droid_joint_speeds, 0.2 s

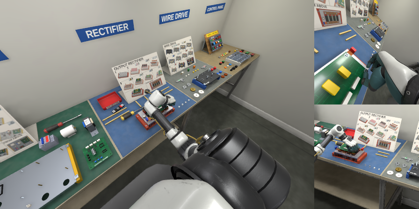R joints 10 17 95 -24 -95 74, 422 -445 83, 2 -9 -100, 18 -98 9, 6, tips 17 32 106, 18 62 108, 7 43 74, -10 40 66, -21 39 59. Torso joints 447. Base. Head -39 48. Camera 54 -53 698, 52 -42 -75, -63 -77 0

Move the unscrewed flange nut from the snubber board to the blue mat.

[0.01, -0.02, -0.01, -0.02, 0.00, 0.00, 0.93, 0.000, 0.000, 0.000, 0.000, 0.000, 0.000, 0.000, 0.000, 0.000, 0.000, 0.000, 0.000, 0.000, 0.000, 0.000, 0.000, 0.000, 0.000, 0.00, 0.00, 0.00]
